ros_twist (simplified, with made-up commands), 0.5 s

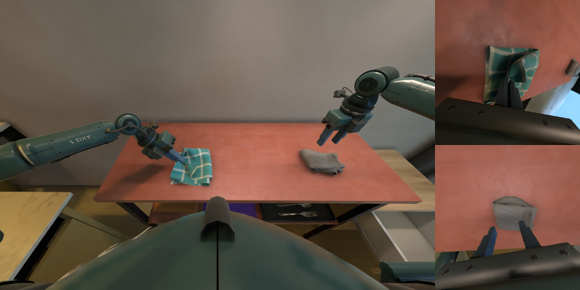R 468 -391 903, 1 -1 -100, 17 -99 1, 48. L 442 144 826, -1 -57 -82, -2 -82 57, 3. Base. Head 0 47. Camera 109 0 1267, 68 0 -73, 0 -100 0

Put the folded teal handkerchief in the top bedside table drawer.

right_twist: {linear: {x: 0.000, y: 0.000, z: 0.000}, angular: {x: 0.00, y: 0.00, z: 0.00}}
right_gripper: {position: 0.048}
left_twist: {linear: {x: 0.000, y: 0.037, z: -0.029}, angular: {x: 0.03, y: 0.00, z: 0.00}}
left_gripper: {position: 0.023}
cmd_vel: {linear: {x: 0.000, y: 0.000}, angular: {z: 0.000}}
head: {pan: 0.00, tilt: 0.00}
